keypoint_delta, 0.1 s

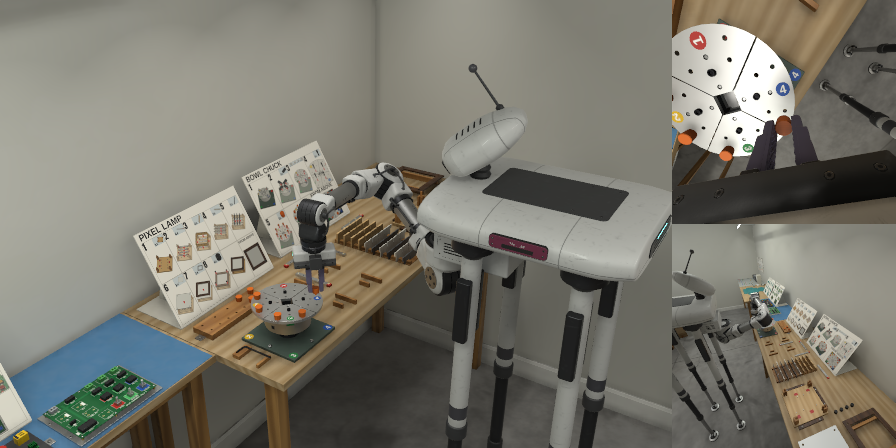R -77 1033 1694, 1 100 0, 99 -1 14, 19. Base. Camera 2063, -1 45 89, 100 2 0

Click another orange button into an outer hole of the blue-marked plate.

R502515499519500503481500497
